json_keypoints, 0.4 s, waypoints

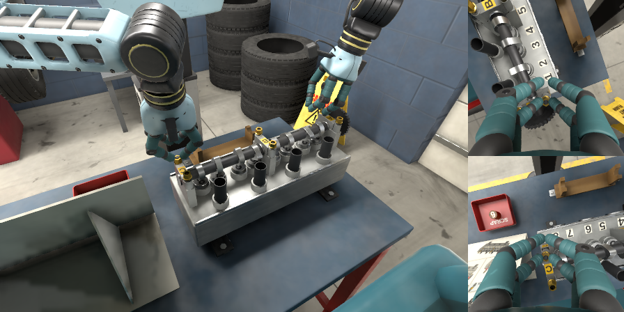R 407 -120 194, -28 6 -96, 21 98 0, 0, tips 19 -8 129, 19 6 128, -19 12 130, -19 -12 130. L 418 228 192, -11 -27 -96, -92 38 0, 5, tips 19 10 131, 19 -10 131, -19 -12 132, -19 12 132. Base. Camera 796 -202 509, -66 36 -66, 48 88 0
{"right": {"points": [441.6, -126.8, 309.0, 405.4, -129.3, 194.2, 409.6, -109.8, 194.1], "thumb": [18.5, -8.3, 129.1], "index": [18.6, 5.9, 128.2], "middle": [-18.6, 11.6, 130.2], "ring": [-18.6, -12.0, 130.0]}, "left": {"points": [431.5, 260.4, 306.5, 406.6, 232.5, 191.8, 429.3, 223.1, 191.8], "thumb": [18.5, 10.4, 130.7], "index": [18.6, -10.3, 131.0], "middle": [-18.6, -11.9, 131.6], "ring": [-18.6, 11.9, 131.7]}, "base": [0.0, 0.0, 0.000]}

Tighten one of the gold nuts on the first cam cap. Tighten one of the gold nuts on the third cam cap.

{"right": {"points": [441.7, -127.2, 307.9, 404.8, -130.0, 193.2, 409.6, -108.7, 193.2], "thumb": [18.5, -9.9, 129.7], "index": [18.6, 7.7, 129.1], "middle": [-18.6, 8.4, 129.1], "ring": [-18.6, -9.9, 128.9]}, "left": {"points": [431.0, 260.3, 306.8, 403.1, 233.8, 192.1, 431.3, 221.9, 192.1], "thumb": [18.5, 15.4, 130.7], "index": [18.6, -15.3, 131.0], "middle": [-18.6, 0.5, 124.2], "ring": [-18.6, 0.3, 124.2]}, "base": [0.1, 0.0, 0.000]}
